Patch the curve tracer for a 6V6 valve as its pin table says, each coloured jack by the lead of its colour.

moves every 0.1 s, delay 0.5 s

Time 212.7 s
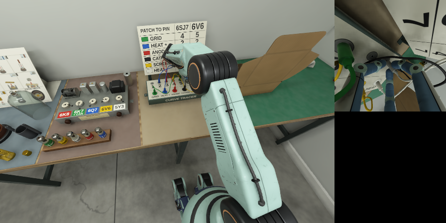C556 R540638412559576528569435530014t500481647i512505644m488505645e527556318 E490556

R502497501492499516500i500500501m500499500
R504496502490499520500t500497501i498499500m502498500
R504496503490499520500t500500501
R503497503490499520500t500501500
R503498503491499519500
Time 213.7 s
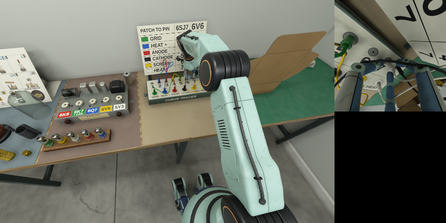C556 R541637413526596512587471541030t500477647i520512647m480511647e538558322 E490556

hold
hold
R500501500t500505500i496497500m505498500
hold
R500501501t500505500i496497500m505497500
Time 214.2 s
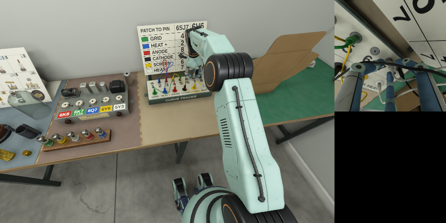C556 R541636413519598509588479542030t500477647i520512647m480511647e539559322 E490556

Rt500505500i495497500m505497500
Rt500505500i495497500m505497500
Rt500505500i495497500m505497500
Rt500505500i495497500m505497500
Rt500501500i495497500m501499500
Rt500508496i491495495m510494494
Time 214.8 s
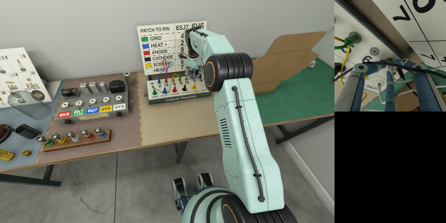C556 R541637413519598509588479542019t500483647i516509647m485509647e539559323 E490556

R500501500t500519489i477487483m524486483
R500504499t500523486i473484478m529483478
R501506499i474485480m528484479
R501509500t500523486i473484478m529483477
R501511500t500525485i470483475m532481474
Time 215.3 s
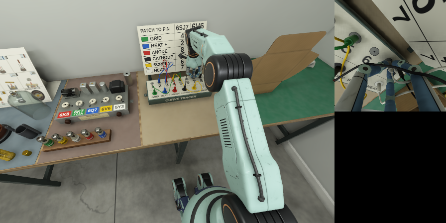C556 R541637413519598509588479542010t500487647i511506648m488507648e539559323 E490556

R500513500t500527482i467481471m535480470
R501514500t500528481i466480469m536479468
R501511500
hold
R501506500
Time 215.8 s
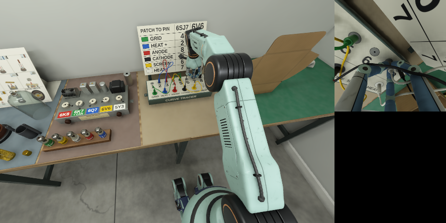C556 R541638413519598509588479542006t500489646i509505646m490506647e539559323 E490556

R501501500
R501499500
R501497500
Rt500526483i468482472m533480471
Rt500522487i473484478m529483477
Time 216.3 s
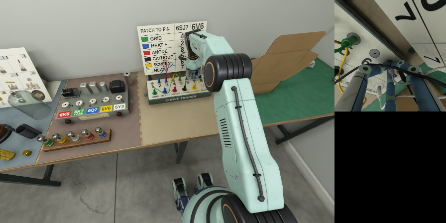C556 R541639413519598510588479542006t500490645i509506646m490507647e539560323 E490556

hold
Rt500525485i470483475m532481474
Rt500522486i473485478m529483477
Rt500515491i481489486m521488485
R500499500t500499497i497499496m504498495
Rt500489500i510506500m491505499
Rt500488501i512507501m489506500
R500496499t500489502i512508501m488507501
R500494500t500496501i505504501m491505501
R500485500i501501500
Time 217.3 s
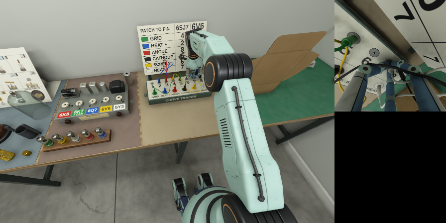C556 R541639413518598509588480542007t500488646i510505646m490506647e540560323 E490556

R500476499m498501500
R501468495m502499500
R502467490m503498500
R502471488
R502475488i499500500m502499500
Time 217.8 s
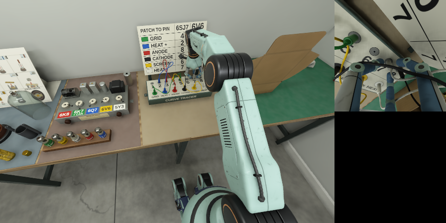C556 R541636413519598509588479542035t500475647i522513647m477513647e540558322 E490556

R502477489
R502479490
R501487494
hold
hold
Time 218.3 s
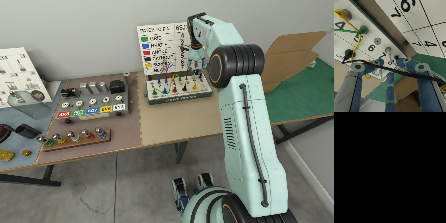C556 R542620409519598509588479542033t500475647i521512647m478512647e540548317 E490556

hold
R503503490i501501499
R507510481
R508510476
R508507477
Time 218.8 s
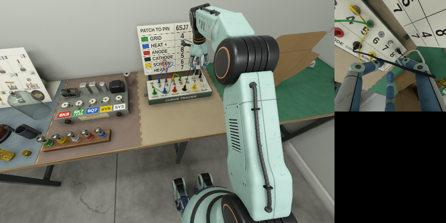C556 R542614405519598508588480542032t500475647i520511647m479512647e541544314 E490556

R509504477
R509503476
R509503476
R508503477i500500501
R505502486
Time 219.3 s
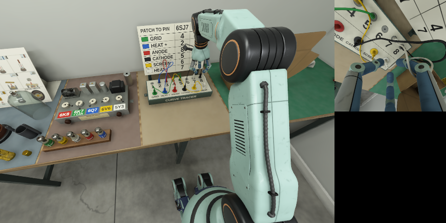C556 R545617398519598509588479542032t500475647i521512646m479512647e542535307 E490556

Ri499500500
R500500500
hold
hold
hold
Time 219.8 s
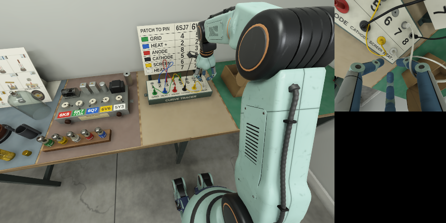C556 R550619386519598509588479542033t500475647i522512647m479512647e544526298 E490556

hold
R500499500t500497500i502501500m497502500
Rt500485500i514508500m487508500
R500498500t500474500i528516499m477513500
R500498501t500467499i540523496m470517500
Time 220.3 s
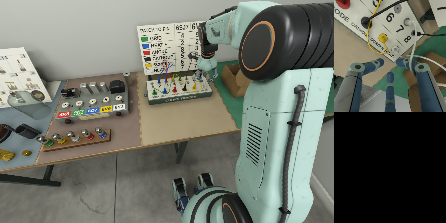C556 R550619385519598509588479542032t500475647i521512647m479512647e544526298 E490556

R500498501t500464499i534520498m467519499
R500499500t500476500i520512500m476514499
R500498500t500486499i507504501
R500498500
R500498500
hold
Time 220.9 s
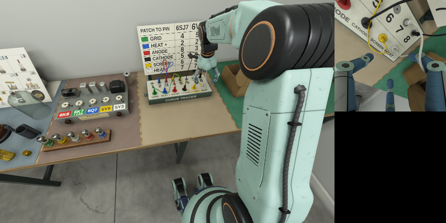C556 R550618386519598509588479542112t500437647i559534646m447530648e544526298 E490556

R500498500
R500498501
R500498501
R500499500
R500498500
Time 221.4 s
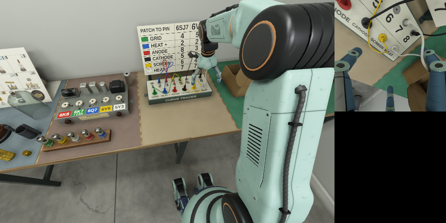C556 R550617386519598509588479542136t500423646i566538646m434538647e544526298 E490556

R500498500
R500497500
R500497500
R500496501
R500495501
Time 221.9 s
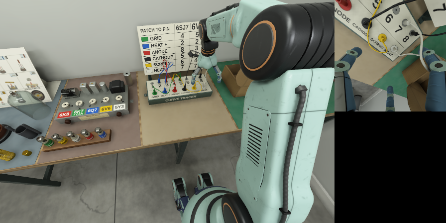C556 R550616386519598509588479542136t500423646i566538646m434538647e544526298 E490556

R500495501
R500495501
R500494501
R499493501
R499492501
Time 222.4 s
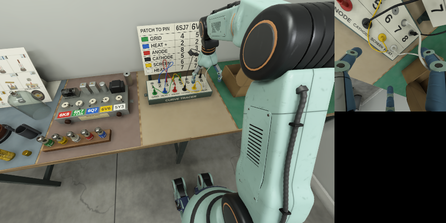C556 R550614386519598509588479542136t500423646i566538646m434538647e544526298 E490556

R500492501
R500492501
R500491501
R500491501
R500491501
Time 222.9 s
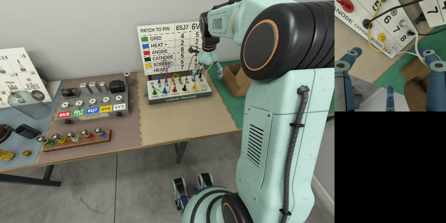C556 R550611387519598509588479542136t500423646i566538646m434538647e544526297 E490556

R500491501
R499491502
hold
R500499500
hold
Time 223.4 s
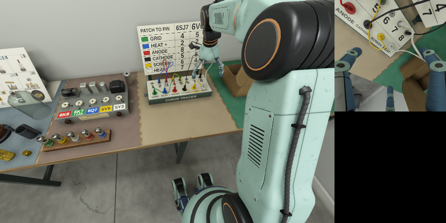C556 R550606387519598509588479542136t500423646i566538646m434538647e544525297 E490556

hold
R500493501
R500486502
R499480502
R499476502
R500473502
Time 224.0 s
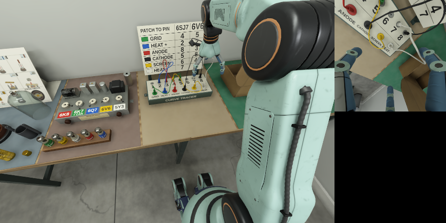C556 R550604388519598509588479542136t500423646i566538646m434538647e544525297 E490556

R502474500
R509485485
R518496468499499500500
R527502452498491501500
R532504444496482502500
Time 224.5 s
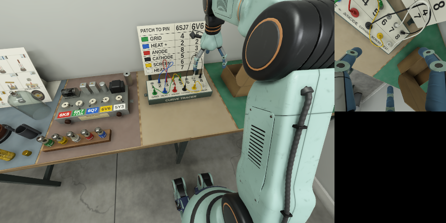C556 R549592389519598509588479542136t500423646i566538646m434538647e544525296 E490556

R532504444496474503500
R531504446498469504500
R530504446500469502500
R530504445502470500500
R530505445503475498500
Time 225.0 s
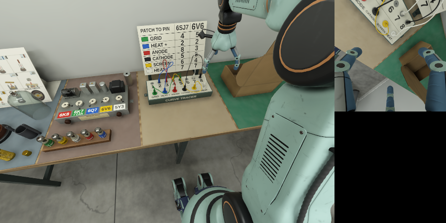C556 R562590367515599509579483559136t500423646i566538646m434538647e548513279 E490556

R531505445503481497500
R526504453502489497500
R520504465
R511502481
hold
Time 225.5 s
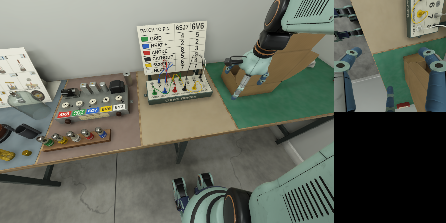C556 R577592340506598517542482589136t500423646i566538646m434538647e546505250 E490556

hold
hold
R500500500
hold
hold
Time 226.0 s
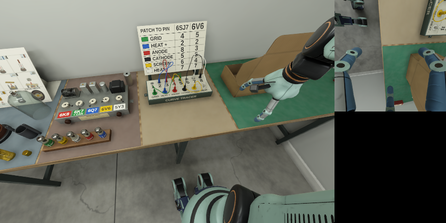C556 R586593325507598520533479592136t500423646i566538647m434538647e540504240 E490556

hold
hold
hold
hold
hold
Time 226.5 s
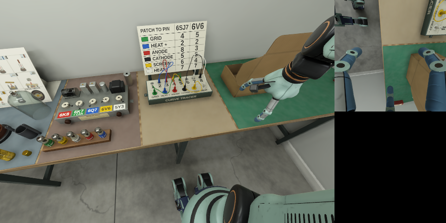C556 R586593325507598519533479592136t500423646i566538647m434538647e540504240 E490556

hold
hold
hold
hold
hold
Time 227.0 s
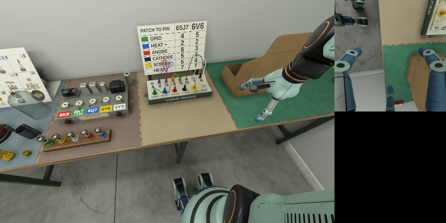C556 R586593325507598519533479592136t500423646i566538647m434538647e541504240 E490556

done
